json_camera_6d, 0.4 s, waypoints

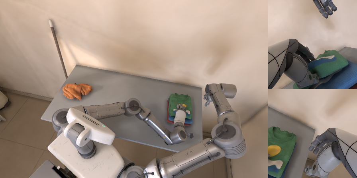R 482 81 1089, -17 70 69, 35 -61 71, 43, tips 14 21 134, 25 80 135, 7 80 135, -11 80 132. L 337 165 1185, 15 -11 98, -16 98 13, 32, tips 15 -29 133, 24 -76 135, 6 -78 135, -11 -77 131. Base. Camera 1104, 1 -62 -79
{"right": {"position": [0.482, 0.081, 1.089], "rotation": [-0.921, -0.364, 0.141, 0.351, -0.614, 0.707], "gripper": 0.043, "thumb": [0.014, 0.021, 0.134], "index": [0.025, 0.080, 0.135], "middle": [0.007, 0.080, 0.135], "ring": [-0.011, 0.080, 0.132]}, "left": {"position": [0.337, 0.165, 1.185], "rotation": [0.976, 0.179, -0.126, -0.163, 0.978, 0.131], "gripper": 0.032, "thumb": [0.015, -0.029, 0.133], "index": [0.024, -0.076, 0.135], "middle": [0.006, -0.078, 0.135], "ring": [-0.011, -0.077, 0.131]}, "base": [0.000, 0.000, 0.000]}

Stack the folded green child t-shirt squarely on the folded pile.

{"right": {"position": [0.483, 0.081, 1.089], "rotation": [-0.921, -0.364, 0.141, 0.351, -0.614, 0.707], "gripper": 0.043, "thumb": [0.014, 0.021, 0.134], "index": [0.025, 0.079, 0.135], "middle": [0.007, 0.079, 0.135], "ring": [-0.011, 0.080, 0.132]}, "left": {"position": [0.337, 0.165, 1.185], "rotation": [0.976, 0.180, -0.126, -0.163, 0.978, 0.132], "gripper": 0.045, "thumb": [0.013, -0.018, 0.134], "index": [0.025, -0.079, 0.135], "middle": [0.007, -0.080, 0.135], "ring": [-0.011, -0.080, 0.131]}, "base": [0.001, 0.000, -0.001]}
